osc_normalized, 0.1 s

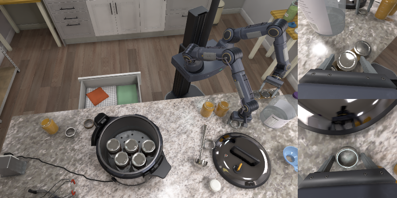R 607 -200 15, -1 0 -100, -63 -78 0, 86. L 542 171 32, 30 -69 -66, -92 -40 0, 82. Base. Camera 815 -1002 1168, -49 28 -82, 51 86 -1

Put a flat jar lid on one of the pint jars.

[0.000, 0.000, 0.000, 0.000, 0.000, 0.000, -0.56, 0.000, 0.000, 0.000, 0.010, -0.004, 0.000, -0.44, 0.000, 0.000, 0.000]
